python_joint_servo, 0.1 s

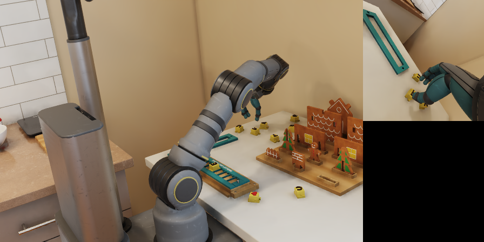R joints 0 43 36 64 15 65 -83, 511 285 74, 8 6 -99, -19 98 5, 31, tips 13 17 104, 18 61 105, 3 62 105. Torso joints 446. Base. Camera -358 -873 618, 43 83 -35, 86 -50 -12
arm.servo_j([0.007, 0.742, 0.621, 1.122, 0.270, 1.131, -1.446])
arm.gripper.move(0.031)
arm.move_thumb(0.013, 0.017, 0.104)
arm.move_index(0.018, 0.061, 0.105)
arm.move_middle(0.003, 0.062, 0.105)
torso.move(0.446)
base.move(0.000, 0.000, 0.000)

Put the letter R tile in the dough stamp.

arm.servo_j([-0.114, 0.882, 0.541, 0.925, 0.208, 1.177, -1.281])
arm.gripper.move(0.032)
arm.move_thumb(0.013, 0.018, 0.104)
arm.move_index(0.018, 0.062, 0.105)
